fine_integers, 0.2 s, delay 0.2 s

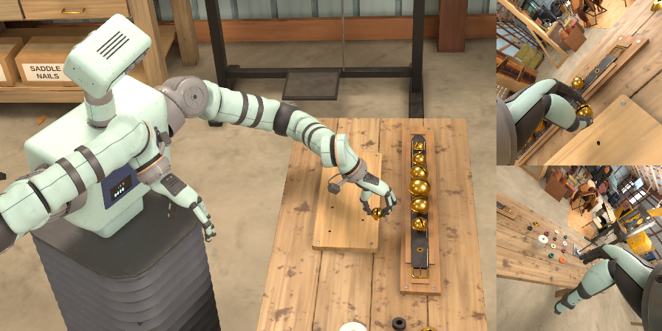R 437 -142 1178, 0 0 -100, 100 0 0, 81, tips 13 -10 103, 18 89 104, 3 90 105. L 546 359 870, 0 0 -100, -88 -47 0, 24, tips 13 -21 104, 18 -58 105, 3 -58 105. Base. Camera 1243 -840 2123, -53 58 -61, 79 61 -11
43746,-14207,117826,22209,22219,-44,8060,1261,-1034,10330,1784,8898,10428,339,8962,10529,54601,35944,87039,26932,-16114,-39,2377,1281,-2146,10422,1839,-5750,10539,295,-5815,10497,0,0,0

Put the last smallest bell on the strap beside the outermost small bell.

43756,-14211,117820,22209,22223,-49,8060,1258,-1031,10331,1784,8896,10429,337,8961,10529,62505,34791,87461,26946,-16139,11,932,1370,-3116,10214,1790,-5107,10399,314,-5466,10398,-5,-5,-3
